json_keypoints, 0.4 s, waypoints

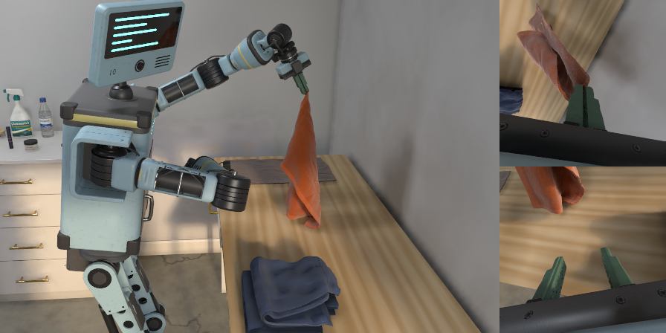R 378 20 999, 72 23 -66, 32 -95 2, 52. L 627 175 1352, 46 1 -89, 86 23 45, 3. Base. Camera 245 -1520 1772, 10 92 -38, 99 -11 1
{"right": {"points": [291.8, -7.9, 1077.8, 366.2, 53.6, 997.9, 389.1, -14.2, 999.2]}, "left": {"points": [571.1, 174.5, 1458.4, 636.3, 177.8, 1357.1, 616.7, 172.5, 1346.9]}, "base": [0.0, 0.0, 0.000]}

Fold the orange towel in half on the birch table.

{"right": {"points": [306.0, 2.2, 1092.6, 369.6, 55.9, 999.0, 390.0, -12.7, 1000.9]}, "left": {"points": [592.4, 162.0, 1432.4, 658.4, 164.9, 1331.6, 639.1, 159.7, 1321.3]}, "base": [-0.2, 0.6, 0.000]}
